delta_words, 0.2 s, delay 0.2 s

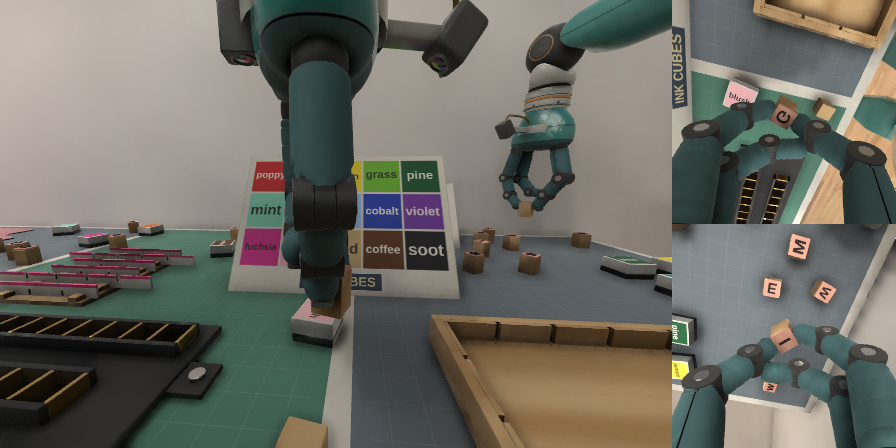R 342 42 429, -1 100 0, -22 -1 98, 0, tips 0 -13 145, 12 15 147, -12 -11 127. L -9 48 129, 0 100 0, 11 0 -99, 0, tips 0 14 145, 12 -15 147, -12 11 127. Base. Camera 125, 0 19 98, 100 0 0

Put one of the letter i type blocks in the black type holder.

R left 92 up 57 near 56 cw 8t500509496i500491497m500498500 L left 59 up 18 away 21 ccw 35 open 1t500491496i500509497m500502499 B500500500
